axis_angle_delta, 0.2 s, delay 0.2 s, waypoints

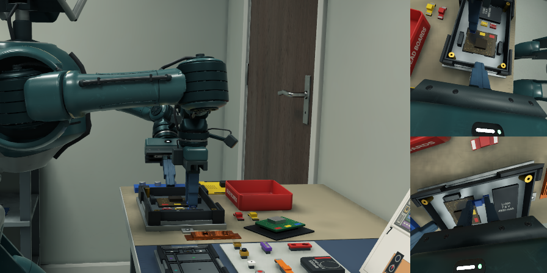R 389 1 39, 0 0 -100, 1 -100 0, 27. L 358 128 46, 0 -70 -72, -100 0 -1, 0. Base. Camera 160 -1318 371, 19 97 -14, 98 -19 3

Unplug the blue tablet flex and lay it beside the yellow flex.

right position: 0.1 -0.1 -0.1; rotation: -0.31 -0.45 0.83 0.7; gripper: 0.7
left position: 0.0 -0.7 -0.7; rotation: -0.04 0.97 0.24 0.2; gripper: 0.0
base: 0.0 0.0 0.0
